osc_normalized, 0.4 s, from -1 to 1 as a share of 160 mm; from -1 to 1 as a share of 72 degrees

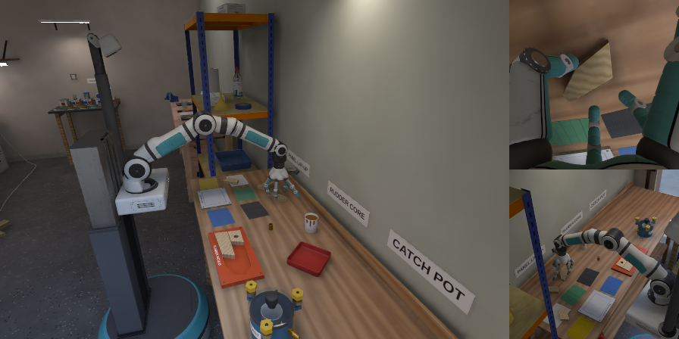R 743 47 48, 0 0 -100, -91 -41 0, 73, tips 0 -44 146, 113 -37 129, 26 36 147, -26 36 147, -112 -37 130. Base. Camera 325 -1250 780, 20 89 -40, 98 -22 -1

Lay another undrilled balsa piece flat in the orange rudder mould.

[0.011, 0.029, -0.110, -0.001, 0.001, 0.006, 0.31, 0.000, 0.064, -0.005, 0.000, 0.000, 0.000, -0.042, -0.055, 0.000, 0.040, -0.055, 0.000, 0.000, 0.000, 0.000, 0.000, 0.000, 0.000]
